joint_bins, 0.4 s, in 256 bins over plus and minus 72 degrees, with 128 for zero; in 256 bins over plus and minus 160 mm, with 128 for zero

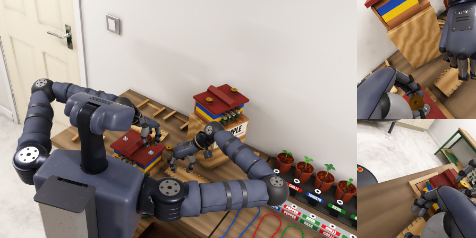R joints 91 69 -87 121 121 -69 -54, 379 -196 93, 0 0 -100, -19 98 0, 36, tips 15 21 124, 24 72 125, 6 72 125, -10 40 66, -22 39 60. L joints 102 26 -89 119 74 -66 68, 425 -55 147, -11 -12 -99, -82 57 2, 16, tips 16 -31 124, 24 -62 125, 6 -62 125, -10 -43 56, -22 -42 51. Torso joints 619. Base. Camera -672 -394 1153, 78 17 -61, 26 -96 7

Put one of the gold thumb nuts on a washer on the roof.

128 128 128 128 128 128 128 96 128 128 128 128 128 128 128 128 128 128 128 128 128 128 128 126 129 128 127 127 130 128 2 128 128 128 128 128 128 128 128 128 128 128 128 128 128 128 128 128 128 128
